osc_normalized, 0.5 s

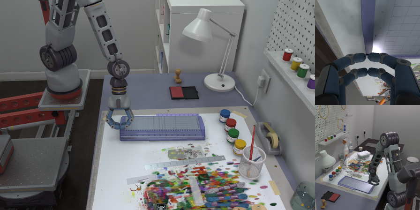R 599 -325 48, -1 -37 -93, 100 -3 0, 4, tips 18 -10 131, 18 10 131, -18 8 130, -18 -7 131. Base. Camera 677 -1245 853, 7 80 -60, 100 -7 2

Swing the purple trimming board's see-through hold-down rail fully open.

[0.351, 0.043, -0.009, 0.000, 0.000, 0.000, 0.55, 0.000, -0.082, 0.001, 0.000, 0.082, -0.006, 0.000, 0.095, 0.002, 0.000, -0.098, 0.002, 0.000, 0.000, 0.000]
